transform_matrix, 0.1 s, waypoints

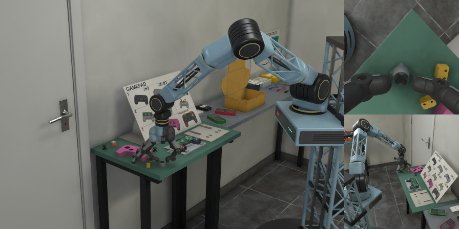R 713 78 825, 0 0 -100, 100 -1 0, 26, tips 0 -26 158, 30 125 157, 0 24 160, -30 125 157. Camera 719 1862 1683, -3 -94 -34, -100 3 1
matrix: 0.014 1.000 -0.002 0.713 1.000 -0.014 -0.003 0.078 -0.003 -0.002 -1.000 0.825; gripper: 0.026; thumb: 0.000 -0.026 0.158; index: 0.030 0.125 0.157; middle: 0.000 0.024 0.160; ring: -0.030 0.125 0.157

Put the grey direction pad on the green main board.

matrix: 0.015 1.000 0.000 0.713 1.000 -0.015 -0.002 0.078 -0.002 0.000 -1.000 0.819; gripper: 0.027; ring: -0.030 0.124 0.157
